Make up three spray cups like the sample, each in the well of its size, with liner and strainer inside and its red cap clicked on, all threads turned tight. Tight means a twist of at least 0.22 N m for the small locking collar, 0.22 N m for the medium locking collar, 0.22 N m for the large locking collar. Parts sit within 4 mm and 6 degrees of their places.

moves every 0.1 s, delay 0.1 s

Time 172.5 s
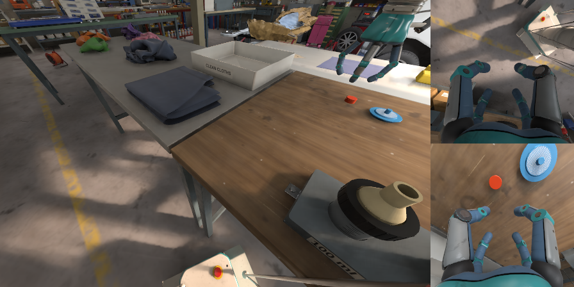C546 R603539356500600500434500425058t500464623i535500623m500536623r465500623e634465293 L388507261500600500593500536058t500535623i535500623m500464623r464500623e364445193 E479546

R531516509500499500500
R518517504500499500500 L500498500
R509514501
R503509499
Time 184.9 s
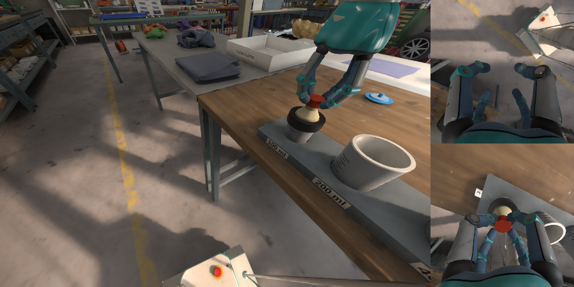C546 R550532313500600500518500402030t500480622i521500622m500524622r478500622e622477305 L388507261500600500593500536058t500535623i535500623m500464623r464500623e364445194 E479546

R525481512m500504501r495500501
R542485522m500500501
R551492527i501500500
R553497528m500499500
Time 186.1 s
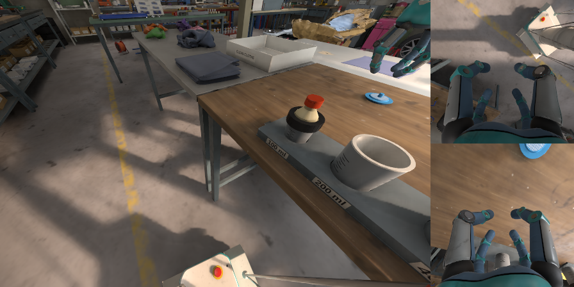C546 R607530344499600500517500401042t500472623i528500623m500528623r472500623e639453283 L388507261500600500593500536058t500535623i535500623m500464623r464500623e364445194 E479546

R551512527
R550513527
R547514525
R541516521
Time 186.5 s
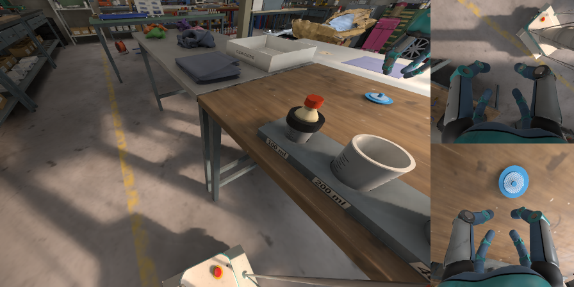C546 R629536355499600499517499402042t500472623i528500623m500528623r472500623e638460286 L388507261500600500593500536058t500535623i535500623m500464623r464500623e364445194 E479546

R529517514
R518517509
R509513504
R503508501
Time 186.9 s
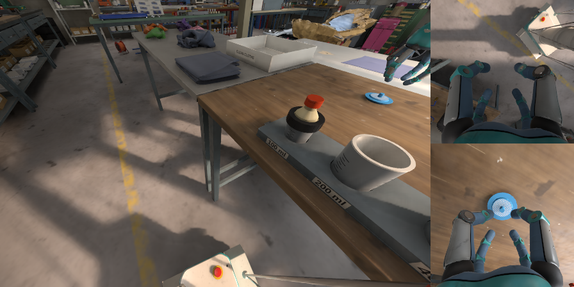C546 R640544361499600499518499402042t500472623i528500623m500528623r472500623e635470291 L388507261500600500593500536058t500535623i535500623m500464623r464500623e364445194 E479546

R500503500
hold
hold
hold
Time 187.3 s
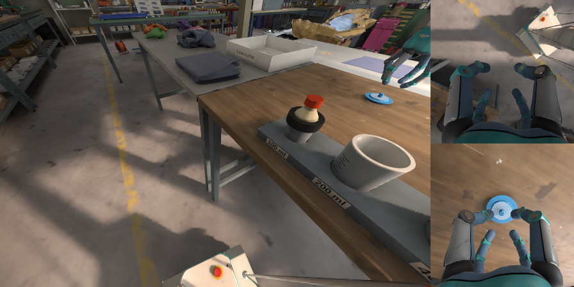C546 R640545361500600500518500402042t500472623i528500623m500528623r472500623e635471292 L388507261500600500593500536058t500535623i535500623m500464623r464500623e364445194 E479546

hold
R500511500t500503500i496500500m500496500r504500500
R500523500t500511500i488500500m500488500r512500500
R500525500m500488500r512500500
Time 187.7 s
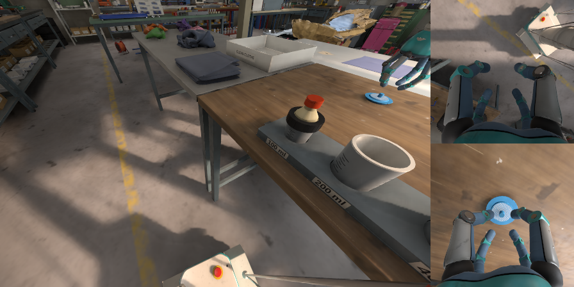C546 R640549362500600499518500402039t500474623i527500623m500526623r474500623e634472292 L388507261500600500593500536058t500535623i535500623m500464623r464500623e364445194 E479546

R500518500t500511501i488500500m500487500r513500500
R500510499t500509500i490500499m500491499r509500499
R500504499t500504498i493500497m500493497r507500497
Rt500503500i497500500m500496500r504500500
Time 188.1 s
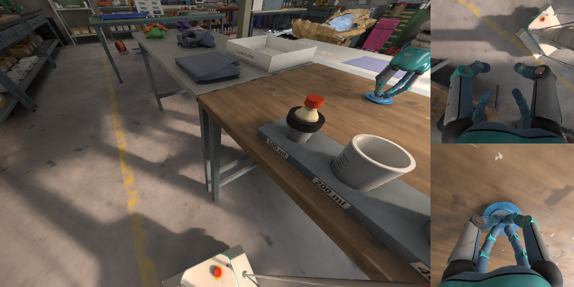C546 R640556362500600500518500402013t500487623i513500623m500513623r487500623e633478294 L388507261500600500593500536058t500535623i535500623m500464623r464500623e364445194 E479546

Rt500502499i498500499m500498499r503500499
Rt500505498i494500497m500493497r507500497
Rt500507496i490500494m500489494r511500494
R501498500t500505498i492500497m500492496r508500496
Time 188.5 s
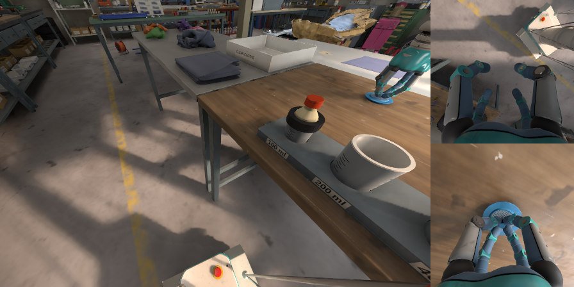C546 R640556362500600500518500402008t500489622i511500622m500511622r489500622e633478294 L388507261500600500593500536058t500535623i535500623m500464623r464500623e364445194 E479546

R500494499t500505498i493500497
R498489499
R493483500i492500496m500492496r508500496
R484478502
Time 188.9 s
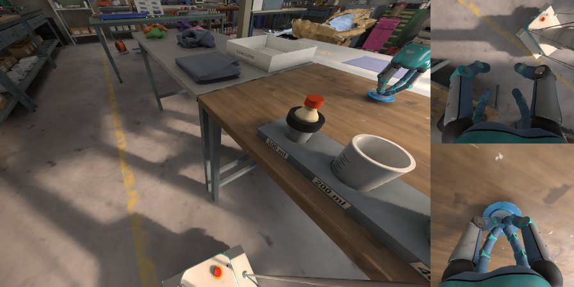C546 R639553361500600500518500402008t500489622i511500622m500510622r490500622e633477293 L388507261500600500593500536058t500535623i535500623m500464623r464500623e364445194 E479546

R472476504t500506497
R462475505r509500495
R453476505i491500495m500491495
R447476506
